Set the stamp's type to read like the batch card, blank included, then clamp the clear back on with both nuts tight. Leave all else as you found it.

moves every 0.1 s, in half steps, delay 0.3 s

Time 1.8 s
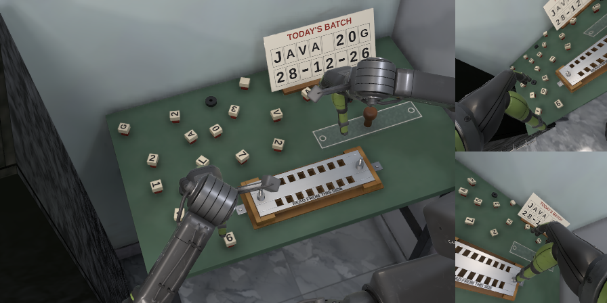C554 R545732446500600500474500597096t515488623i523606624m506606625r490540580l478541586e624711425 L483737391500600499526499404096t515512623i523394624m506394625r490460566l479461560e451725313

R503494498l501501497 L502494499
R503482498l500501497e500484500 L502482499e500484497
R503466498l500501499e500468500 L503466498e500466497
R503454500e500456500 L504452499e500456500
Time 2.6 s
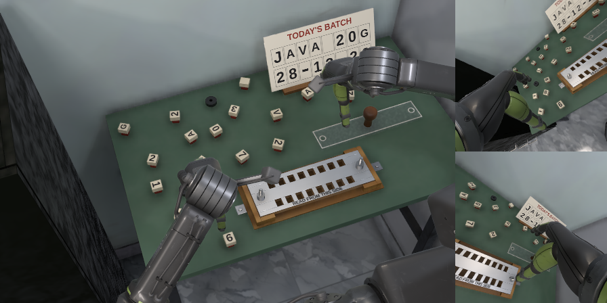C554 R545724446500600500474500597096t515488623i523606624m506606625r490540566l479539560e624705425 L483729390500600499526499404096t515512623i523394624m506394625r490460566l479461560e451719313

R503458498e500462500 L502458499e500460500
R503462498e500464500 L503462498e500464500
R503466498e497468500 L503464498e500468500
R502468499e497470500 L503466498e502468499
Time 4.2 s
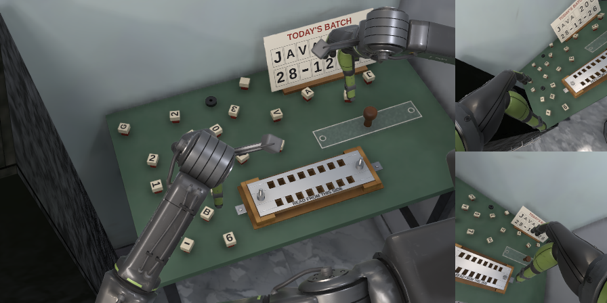C554 R545704446500600500474500597096t515488623i523606624m506606625r490540566l479539560e624684425 L483710390500600499526499404096t515512623i523394624m506394625r490460566l479461560e451697312

B526525518
B517516511
hold
hold
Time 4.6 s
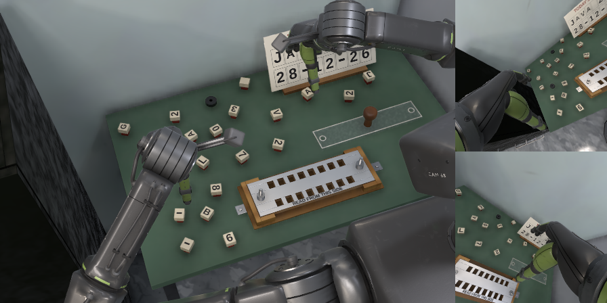C554 R524704452500600499469501595096t515488623i523606624m506606625r490540566l479539560e607684434 L465710393500600499532499405096t515512623i523394624m506394625r490460566l479461560e440697312

hold
hold
hold
hold
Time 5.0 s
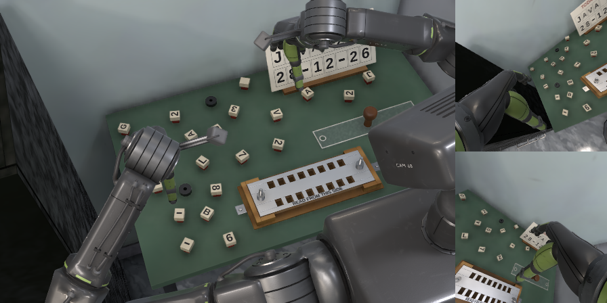C554 R521703452500600500468500595096t515488623i523606624m506606625r490540566l479539560e601684438 L463709392499600499533499406096t515512623i523394624m506394625r490460566l479461560e435696313

hold
hold
hold
hold
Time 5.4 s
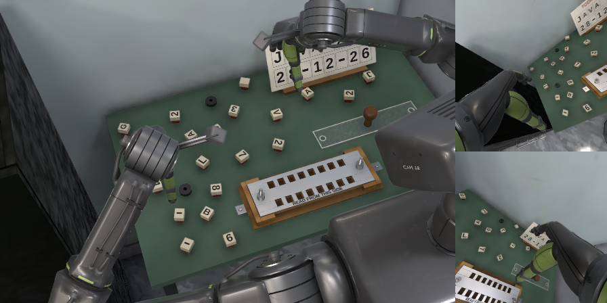C554 R519704453501600499468501595096t515488623i523606624m506606625r490540566l479539560e600684437 L461710394500600499533499406096t515512623i523394624m506394625r490460566l479461560e435697313

R501502502496498501500t500511501i500485501m500488500 L502502499500504500500t500489501i500515501m500512500
R496506505487498502500e502492499 L502508499500508500500
R497510510474496505500t500514501i501488500m500488500e512486503 L505524496500518500500t500486501i501512500m500512500e508528484
R499510513463494510500t500512500i501489500m500488500e517488503 L510542493500528500500t500488500i501511500m500512500e518564487
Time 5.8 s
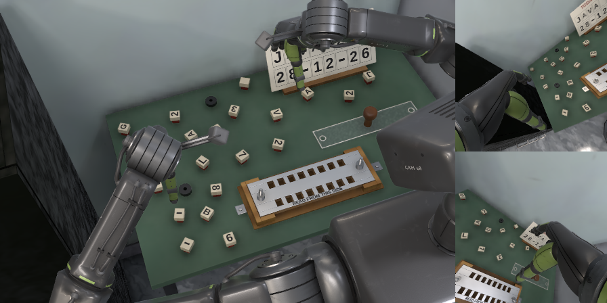C554 R520704453500600499467501595096t515488623i523605625m506606625r490540566l479539560e600684437 L462710393500600499532499405096t515512623i523395624m506394625r490460566l479461560e435697313

R499514513453494517500t500512500i500488500m500488500e514508502 L512560493501534502500t500488500i500512500m500512500e527586483
R494516512439496528500t500511500i500488500m500488500 L515584489501544502500t500488500i500512500m500512500e543602471
R491516512427500536500t500511500i500488500m500488500 L515606487501554502500t500489500i500511500m500512500
R490510510425510543500t500510500i500495500m500488500 L512618486500556500500t500490500i500505500m500510500
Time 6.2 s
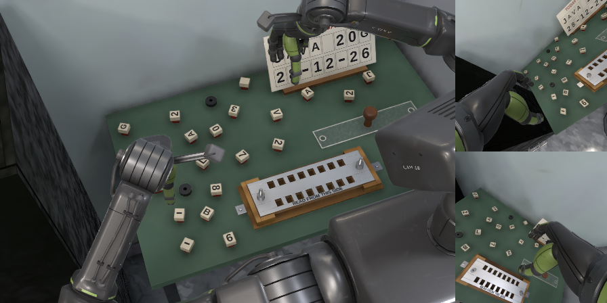C554 R519707455494596471462524589062t515507624i524583626m506586625r490540566l479539560e603683438 L463719392500600499513499401062t515493624i524417626m506414625r490460566l479461560e439708309

R489504505425518543500t500509500i500495500m500495500 L513618488501552502500t500498500i500504500m500505500
R492500506425524540500t500503500m500496500 L512614489501540502500t500497500m500503500
R492496506423528534500t500503500 L510608493501526502500t500500499
R493494508421530528500t500503499i500497499m500496499r500500499l500500499 L505584496501514502500t500491499i499505499m500505499r500499498l500500498
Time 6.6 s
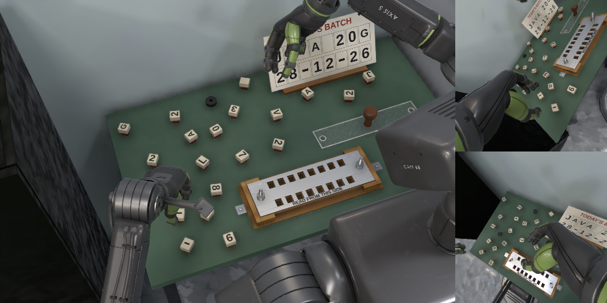C554 R515708455470566431455554571039t515519625i524573626m506573625r490540566l479539560e604692437 L465741390500600499478499403040t515481625i524426626m506426625r490460566l479461560e448724302

R493492508419532522500t500501500i500499500m500499500r500499500 L503558498t500499500i500501500m500501500r500499500l500500499
R495492506419532515500 L502528499t500499500i500499500m500499500
R496492505419528508500i500501500 Lr500500501l500500501
R495492504415524503500
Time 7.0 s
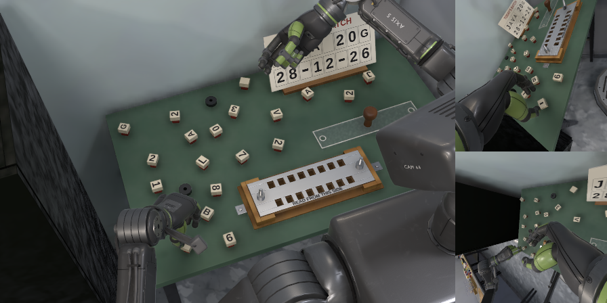C554 R511704457441501419451579537031t515523624i524569625m506570625r490540566l479539559e605708434 L467763389500600500461500408031t515477624i523430625m506430625r490460565l479461559e457732295

R492492503413522500500t500501500r500501500l500500501
R493494500413516497500
R492494496412512492500
R491492494411508491500
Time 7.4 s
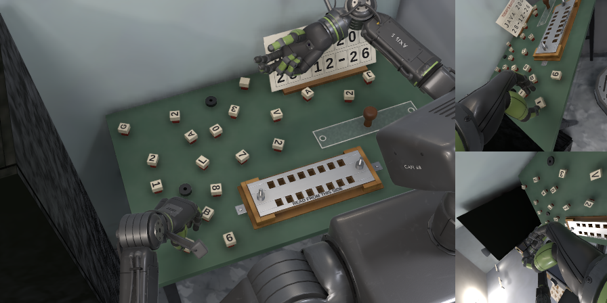C554 R509702459429459442452588497033t515522625i524570625m506570625r490540566l479539559e606716431 L467764389500600500461500408035t515478624i524428625m506428625r490460566l479461560e458733295

R490492493414504491500
R488494491425500493500
R490494490438498493500
R495496494460498497500
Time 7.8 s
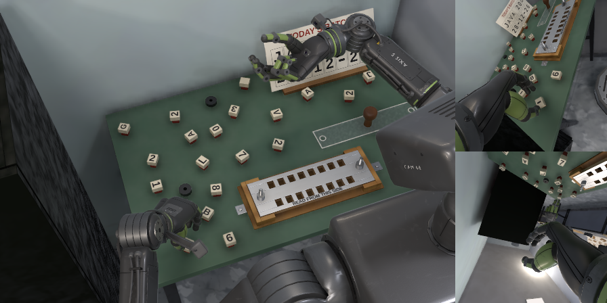C554 R507700461422439484455571446032t515523625i524570625m506570625r490540566l479539560e607724426 L467764389500600500461500408035t515478624i524428625m506428625r490460566l479461560e458733295

R499498496482498499500
hold
hold
hold
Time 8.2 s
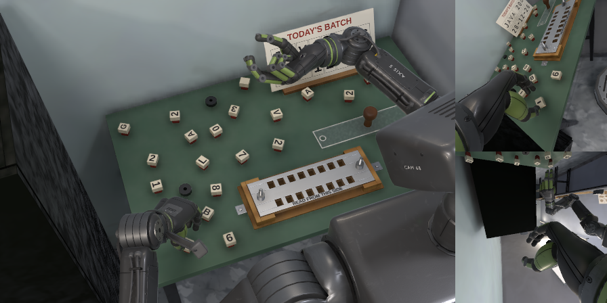C554 R504699460420441507459546421032t515523625i524570625m506570625r490540566l479539560e607729423 L467764389500600500461500408035t515478624i524428625m506428625r490460566l479461560e458733295

hold
R503496498
R505494496 L503496498
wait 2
L502500496
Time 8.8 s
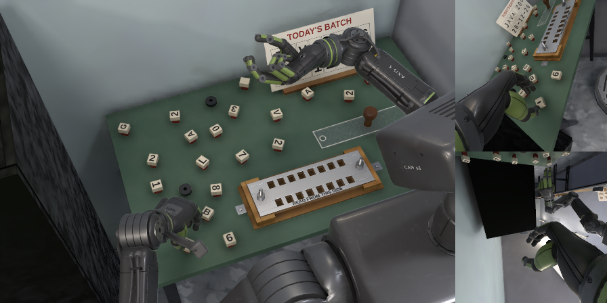C554 R504699460419441507459546421032t515523625i524570625m506570625r490540566l479539560e607729423 L467764389500600500461500408035t515478624i524428625m506428625r490460566l479461560e458733295

L501502494
L501504494
L501506494
L501512494
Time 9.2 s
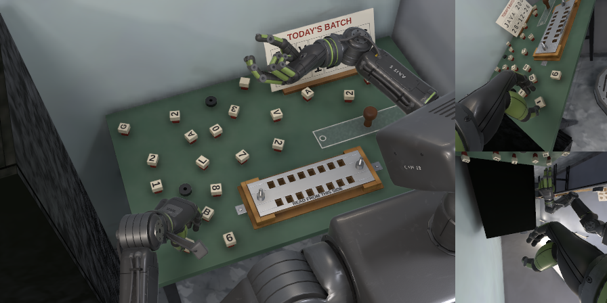C554 R504699460419441507459546421032t515523625i524570625m506570625r490540566l479539560e608729423 L467765388500600500461500408035t515478624i524428625m506428625r490460566l479461560e458732294

L500520497
L502522499
L503520500t500496500i500505500m500505500
L502514499
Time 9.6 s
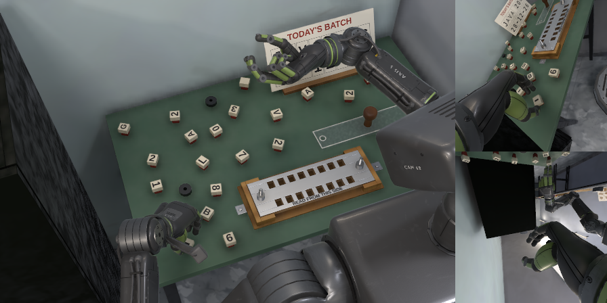C554 R505699460419441507459546421032t515523625i524570625m506570625r490540566l479539560e608729423 L466767387500600500461500408035t515478624i524428625m506428625r490460566l479461560e459733293

L502508499i500505500m500505500
Lt500497500i500505500m500505500
Li500505500m500505500
Lt500497500i500505500m500505500
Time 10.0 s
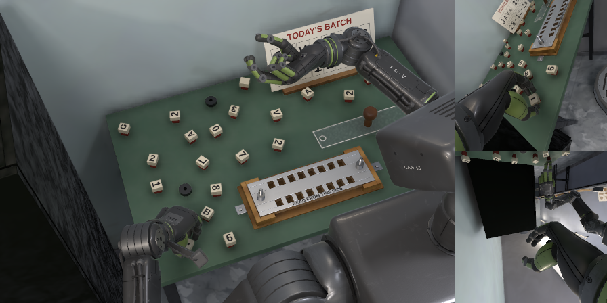C554 R504699460419441507459546421032t515523625i524570625m506570625r490540566l479539560e608729423 L466771387500600500461500408028t515475624i524432625m506432625r490460566l479461560e460734293

Lt500501500i500501500m501500500
Lt500496499i500501499m500501499r500500499l500500499
Lt501491498i499503499m500503498r500500497l500500498
R503498500 Lt501488498i499505499m500505498l501500497
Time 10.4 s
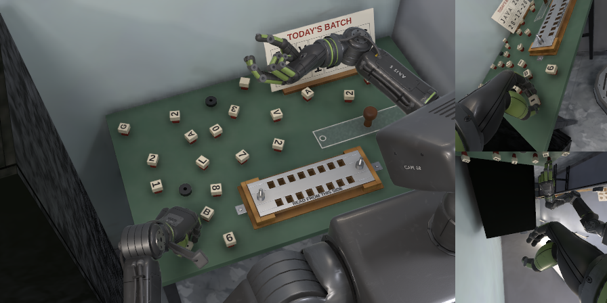C554 R505699460419441507459546421032t515523625i524570625m506570625r490540566l479539560e608729423 L466772387500600500461500408022t515474624i524437626m506437626r490460566l479461560e461734293

R501502502494502499500 L506486501500498500500i499505499r500500497
R499506506485504496500 L514472505500496500500i499507498m500506498r500500497l501499497
R493518515465508493500e495518486 L531446512500492500500
R489530525444512491500 L549424519500490500500t501489497r500500497l500500498
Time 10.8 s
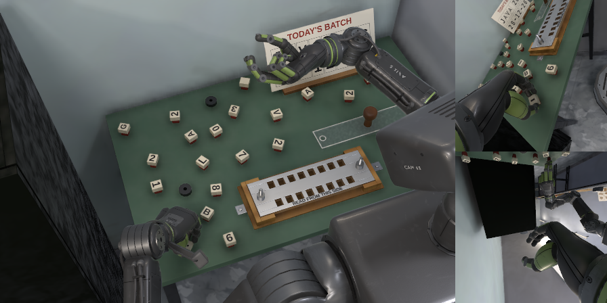C554 R504699460419442509459545421032t515523625i524570625m506570625r490540566l479539560e608729423 L467771387500600500461500408020t515472624i524437626m506436625r490460563l479461557e460734293

R487540529426512490500 L562426527500486500500r500500497l500500498e485510553
R490544530413512490500 L570442531500482500500e493520565
R492542526408510493500 L572468531499482498500r500499497l500499498e504528569
R495536521409508498500 L572488531499482498500e517534570
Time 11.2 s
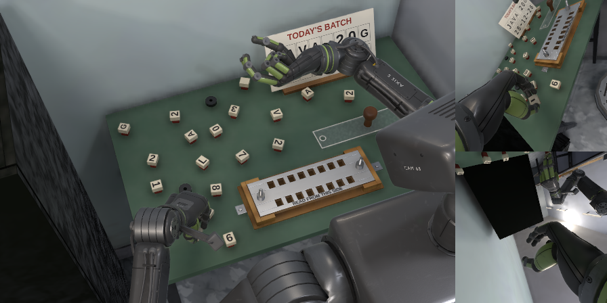C554 R501706466417456535455514412032t515523625i524570625m506570625r490540566l479539560e607734420 L476758392499600500469500405020t515473624i523438625m507437625r491460560l479460554e457735300

R498530514408506500500 L572496531500482500500e529540570
R501522512408504503500 L574498530500482500500r499499499l500499499
R503514508409504508500 L574498530500482500500
R502508506408504510500 L574498533500482500500
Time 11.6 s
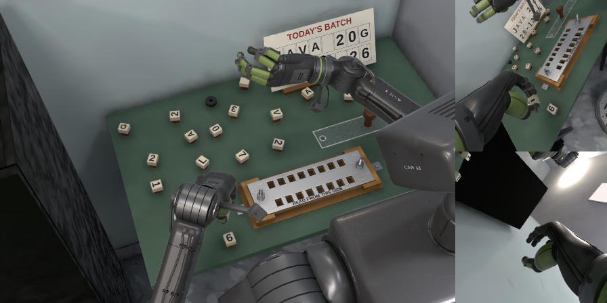C554 R499715472418489557451463421032t515523625i524570625m506570625r490540566l479539560e608737417 L489754398500600500481500402020t515473624i523438625m507437625r491459557l479459552e459740312

R499504506408506513500 L572498531501482502500i500505499r500499499
R499502508409508515500 L572500531501482502500
R498508514411514514500 L572498531500482500500
R497516520413520510500 L571496530500482500500
